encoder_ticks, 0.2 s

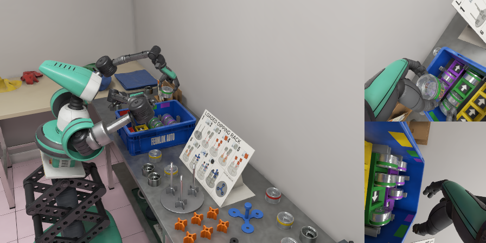R joints 131 14 -95 121 48 -101 43, 488 28 194, 62 -57 -54, 73 68 11, 74, tips 15 2 124, 24 91 125, 6 91 125, -10 41 66, -21 39 60. L joints 140 14 -94 63 101 -89 29, 595 22 300, -15 15 -98, -93 31 19, 60, tips 15 -9 125, 24 -83 125, 6 -85 125, -10 -43 56, -22 -42 51. Torso joints 143. Base. Camera -84 -1572 1059, 38 79 -49, 90 -43 1
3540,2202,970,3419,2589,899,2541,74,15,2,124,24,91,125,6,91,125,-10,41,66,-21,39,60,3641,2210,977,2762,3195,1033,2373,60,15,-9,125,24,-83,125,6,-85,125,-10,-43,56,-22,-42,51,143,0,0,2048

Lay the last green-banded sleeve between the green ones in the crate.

3595,2220,964,3357,2598,969,2391,74,15,3,124,24,91,125,6,91,125,-10,41,65,-21,39,59,3648,2135,972,2699,3201,985,2407,45,16,-28,123,23,-74,125,6,-76,123,-10,-42,56,-21,-42,51,143,0,0,2048
